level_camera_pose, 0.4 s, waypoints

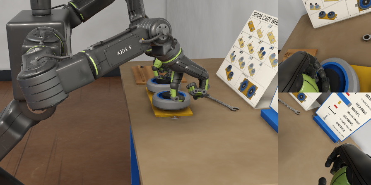R 124 388 1110, 0 100 0, 93 0 36, 13, tips 18 27 107, 17 67 107, 7 43 74, -10 40 66, -22 39 59. L 81 462 1577, 0 100 0, -68 0 -74, 2, tips 18 -33 106, 19 -57 107, 6 -43 71, -10 -40 63, -21 -39 56. Base. Camera 508, -1 31 95, 100 2 0
R531597528500600500593500536013t500500500i500500500m500500500r500500500l500500500 L520616644500600500432500426002t500500500i500500500m500500500r500500500l500500500 B500500500

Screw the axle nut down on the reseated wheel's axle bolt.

R531597528500600500593500537014t499500499 L521615644499600500400499505000t500495498i501507497m500500496r500500496l500500497
